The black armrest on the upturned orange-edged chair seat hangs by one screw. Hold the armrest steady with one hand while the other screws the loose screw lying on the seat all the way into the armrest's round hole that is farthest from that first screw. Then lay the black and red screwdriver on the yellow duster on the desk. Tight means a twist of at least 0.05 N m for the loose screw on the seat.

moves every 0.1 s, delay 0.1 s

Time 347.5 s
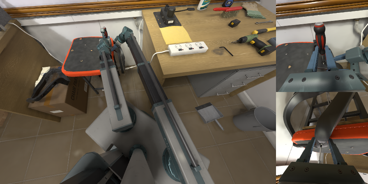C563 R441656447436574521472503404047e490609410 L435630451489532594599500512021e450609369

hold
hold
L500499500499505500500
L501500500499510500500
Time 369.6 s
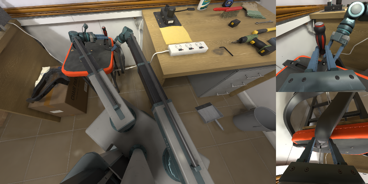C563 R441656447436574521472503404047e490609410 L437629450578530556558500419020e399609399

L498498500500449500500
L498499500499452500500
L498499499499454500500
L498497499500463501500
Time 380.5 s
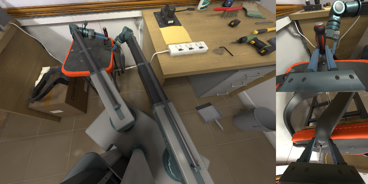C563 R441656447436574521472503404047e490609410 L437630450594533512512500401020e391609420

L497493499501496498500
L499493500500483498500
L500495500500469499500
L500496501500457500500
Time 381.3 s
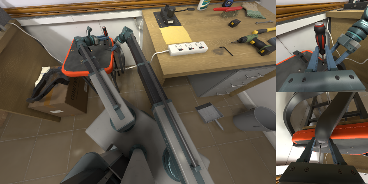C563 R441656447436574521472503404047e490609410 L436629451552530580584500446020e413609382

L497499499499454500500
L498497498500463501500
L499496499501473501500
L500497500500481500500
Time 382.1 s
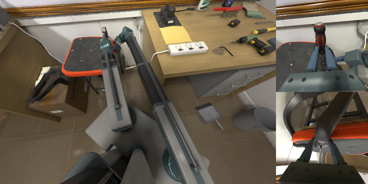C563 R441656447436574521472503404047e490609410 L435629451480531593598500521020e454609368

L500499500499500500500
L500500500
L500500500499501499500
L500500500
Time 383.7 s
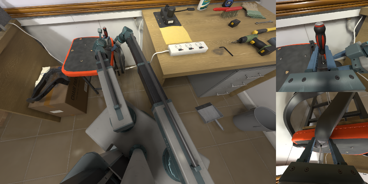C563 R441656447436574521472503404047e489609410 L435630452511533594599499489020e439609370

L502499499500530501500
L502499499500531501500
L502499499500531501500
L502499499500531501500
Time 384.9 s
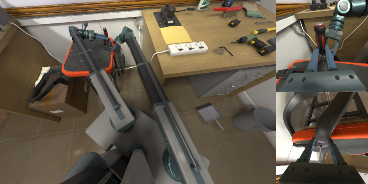C563 R441656447436574521472503404047e490609410 L437630450593533519520500402020e393609414

L499497499
L498494499501500499500
L497492499501496498500
L499493500501483498500
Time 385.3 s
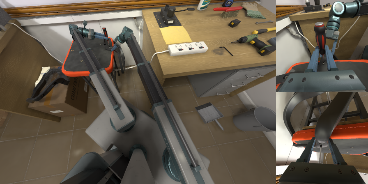C563 R441656447436574521472504404047e490609410 L437630449594531513513500401020e391609420

L500494501500469499500
L500496501500457500500
L499497502500451500500
L499497501500449500500
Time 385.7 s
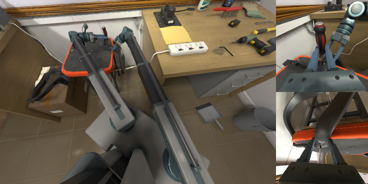C563 R441656447436574521472503404047e490609410 L436629450572530563566500425020e405609390

L499498501500450500500
L498499500499452500500
L497499499499455500500
L498497498500464501500
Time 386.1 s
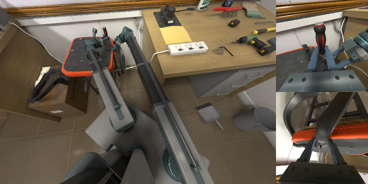C563 R441656447436574521472503404047e490609410 L436629451522531592597499478020e429609372

L499496499501474501500
L499497500501481500500
L500498500500485500500
L500499500500490500500
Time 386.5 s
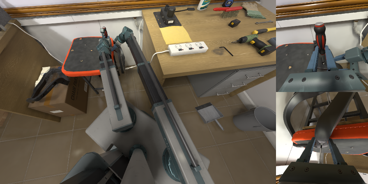C563 R441656447436574521472503404047e490609410 L435629451484531594599500517020e452609368

L500498500500495500500
hold
L501500500499500500500
L500501500
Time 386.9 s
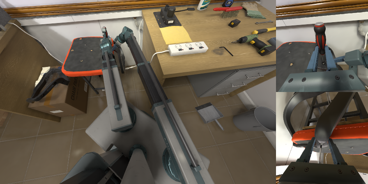C563 R441656447436574521472503404047e490609410 L435629451480531593598500521020e454609369

L500500500499500500500
L500500500499501500500
L501500500499503500500
L501501500499504499500
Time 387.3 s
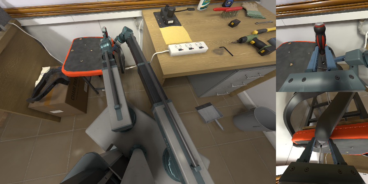C563 R441656447436574521472503404047e489609410 L435630451481532593598500520020e454609369

L500502500498506499500
L500501500499507500500
L501498500500505500500
hold
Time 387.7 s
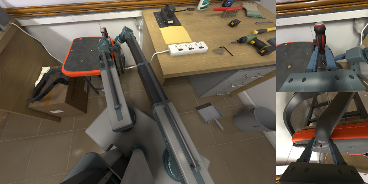C563 R441656447436574521472503404047e490609410 L435630452489533594599499512020e450609369

hold
L500499499499505500500
L501500499499510500500
L501500499499516500500
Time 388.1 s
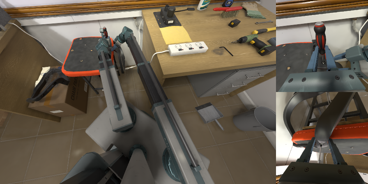C563 R441656447436574521472503404047e489609410 L435630452494533594600499506020e448609369

L502500500499522500500
L502500500499527501500
L503499499500529501500
L503499499500530501500
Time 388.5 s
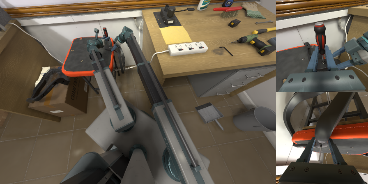C563 R441656447436574521472503404047e489609410 L436630452531533589595499468020e428609373

L502499499500531501500
L502499498500531501500
L502498498500531501500
L502498498500531501500
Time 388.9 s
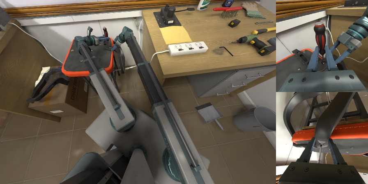C563 R441656447436574521472503404047e490609410 L437631451563533570575500434020e413609383

L501498497500531501500
L501498497500531501500
L500498497500530501500
L500498497500527501500
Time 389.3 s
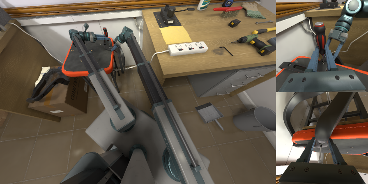C563 R441656447436574521472503404047e490609410 L437631450587533535538500407020e397609404

L500498498500522501500
L500498498500513501500
L499497499501504500500
L498494499501499499500
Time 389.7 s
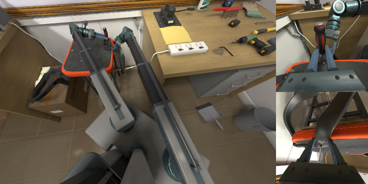C563 R441656447436574521472504404047e490609410 L437631449594533511512500401020e392609420

L498492499501495498500
L499493500500483498500
L500494501500469499500
L500496501500458500500
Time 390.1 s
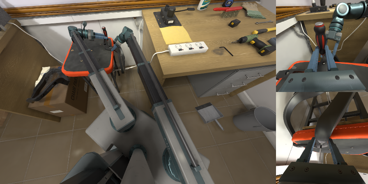C563 R441656447436574521472504404047e490609410 L437629450591530528529500404020e392609414

L499497501500451500500
L499497501500449500500
L499498501500449500500
L498498501500452501500
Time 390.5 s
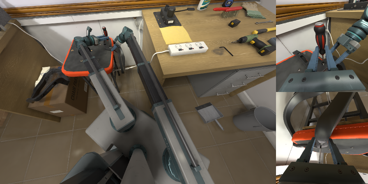C563 R441656447436574521472504404047e490609410 L436629451552530580584499446020e413609382

L497499499500455501500
L498498499500464500500
L499496499501473500500
L499497500500480500500
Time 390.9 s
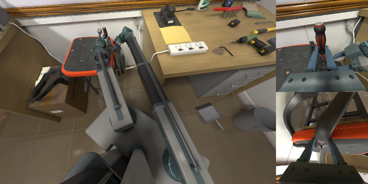C563 R441656447436574521472504404047e490609410 L435629451499531595600499502020e443609368

L500498500500486500500
L500498500500490500500
hold
L500499499
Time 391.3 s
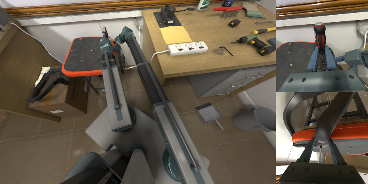C563 R441656447436574521472503404047e490609410 L435629451480531593598500521020e454609368

L500500500499500500500
L500500500
L501500500499500500500
L501500500499501499500
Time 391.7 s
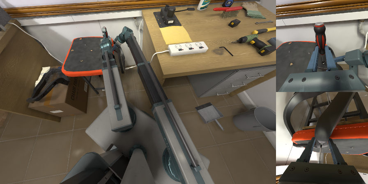C563 R441656447436574521472503404047e490609410 L435630451480532593598500521020e454609369

L500500500499503499500
L500500500499505500500
L501499500499507500500
L501499499499507500500
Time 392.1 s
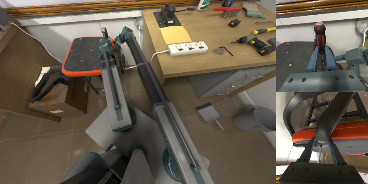C563 R441656447436574521472503404047e490609410 L435630452485533593599500516020e452609369

hold
hold
hold
L500499500499505500500
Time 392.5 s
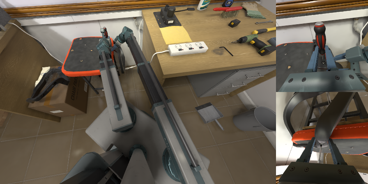C563 R441656447436574521472503404047e490609410 L435630452490533594599500511020e449609369

L501500500499510500500
L501500500499516500500
L502500500499522500500
L502500500499527500500
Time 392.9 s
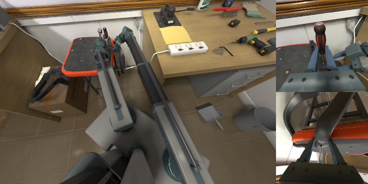C563 R441656447436574521472503404047e489609410 L435631452507533594600499493020e443609369

L503499499500529501500
L503499499500530501500
L502499499500531501500
L502499498500531501500
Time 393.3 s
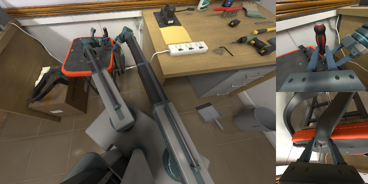C563 R441656447436574521472503404047e490609410 L436631451545533583588499452020e423609376

L502499498500531501500
L502498498500531501500
L501498498500531501500
L501498498500530501500
